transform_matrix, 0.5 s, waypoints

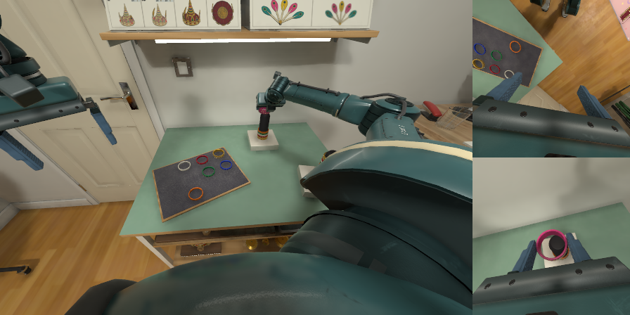R 563 -594 1019, 62 -42 -66, -57 -82 -1, 58. L 479 49 1150, 0 0 -100, 0 100 0, 110. Base. Head -38 43. Camera 95 -51 1351, 57 -45 -68, -62 -79 0
right matrix: 0.546 -0.565 0.618 0.563 -0.379 -0.825 -0.420 -0.594 0.747 -0.005 -0.665 1.019; gripper: 0.058
left matrix: -1.000 -0.001 0.001 0.479 -0.001 1.000 0.000 0.049 -0.001 0.000 -1.000 1.150; gripper: 0.110
base: 0.000 0.000 0.000
head: -0.668 0.751

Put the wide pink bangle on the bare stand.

right matrix: 0.536 -0.587 0.607 0.568 -0.393 -0.810 -0.436 -0.609 0.747 -0.005 -0.665 1.017; gripper: 0.054
left matrix: -1.000 -0.001 0.000 0.478 -0.001 1.000 0.000 0.049 0.000 0.000 -1.000 1.150
